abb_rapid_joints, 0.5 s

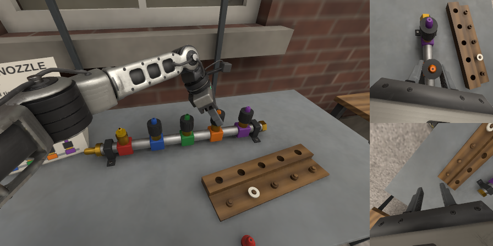R joints 91 94 -75 110 -84 105 -139, 320 -460 989, 0 0 -100, 41 91 0, 42. L joints 86 -5 -86 48 -72 69 -50, 521 -144 925, -8 -52 -85, -99 14 0, 40. Torso joints 366. Base. Camera 124 -6 1248, 76 -6 -65, -8 -100 0
T_ROB_R: MoveAbsJ [90.6,94.1,-75.2,109.9,-84.4,104.5,-139.4], vmax, fine, tool0;
T_ROB_R: g_MoveTo 41.7;
T_ROB_L: MoveAbsJ [86.2,-4.6,-86.0,47.7,-71.9,69.4,-50.2], vmax, fine, tool0;
T_ROB_L: g_MoveTo 40.1;
Set_torso [365.6];
Set_base [0.0,0.0,0.0];

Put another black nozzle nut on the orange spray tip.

T_ROB_L: MoveAbsJ [85.8,-8.2,-84.4,39.6,-69.9,74.7,-62.2], vmax, fine, tool0;
T_ROB_L: g_MoveTo 34.1;
